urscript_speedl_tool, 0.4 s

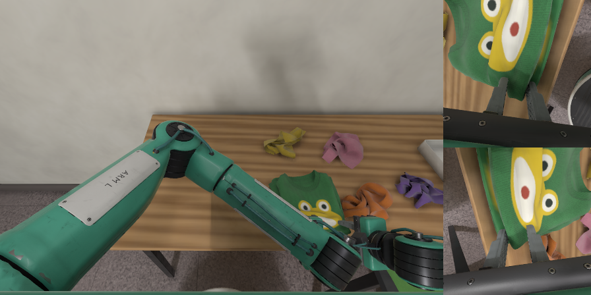R 343 600 216, -9 82 56, -2 -56 82, 28. L 212 598 216, 5 83 56, 2 56 -83, 28. Base. Head 0 49. Camera 1430, 0 75 66, 100 0 0

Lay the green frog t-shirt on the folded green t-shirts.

speedl(in_tool([-0.040, 0.015, -0.014, 0.26, 0.06, 0.02]), a=5) # right
rq_move(183) # right
speedl(in_tool([-0.042, -0.013, -0.012, -0.23, 0.09, -0.02]), a=5) # left
rq_move(183) # left
set_base([0.000, 0.000, 0.000])
set_head([0.00, 0.00])
